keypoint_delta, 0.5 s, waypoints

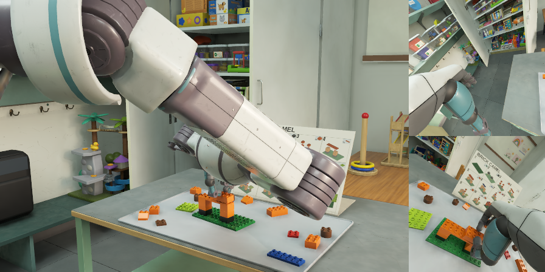R 55 425 1282, 11 99 6, 72 -12 69, 7, tips 24 38 133, 27 76 135, 9 56 81. L -436 57 1384, 0 100 0, 14 0 -99, 119, tips 22 14 152, 30 -130 154, 6 -130 154. Camera 522, 0 18 98, 100 1 0

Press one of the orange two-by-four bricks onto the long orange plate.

R510508502488500502478504492t500503499i500497499m500500499 L499500500501499500503501500
